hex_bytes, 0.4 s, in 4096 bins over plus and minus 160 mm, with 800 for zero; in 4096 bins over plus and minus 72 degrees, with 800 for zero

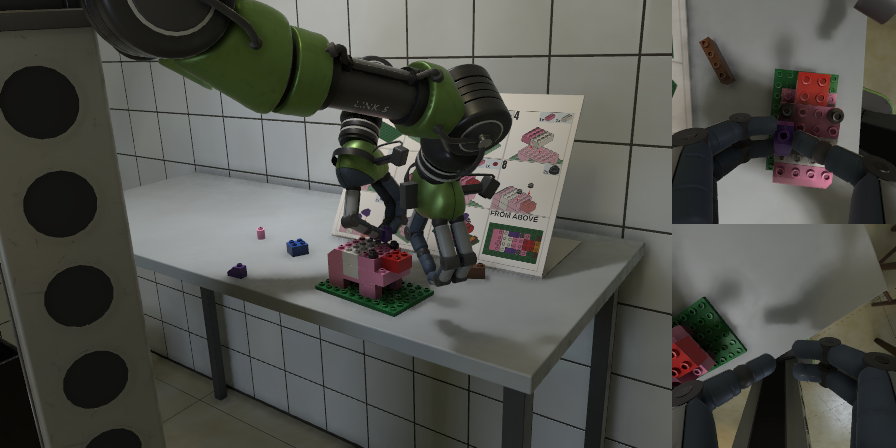R 111 321 736, 0 100 0, 36 0 -93, 14, tips 0 -16 129, 12 15 130, -12 15 130. L 55 315 887, 26 95 -17, -68 5 -73, 10, tips 0 13 128, 12 -14 130, -12 -14 130. Base. Camera 1138, -2 31 95, 100 6 0

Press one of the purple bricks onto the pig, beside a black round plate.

800800800800800800E4C8008008008008008008008008007F07FD837800800800FFF80081080580080E7E880080E7E8800800800
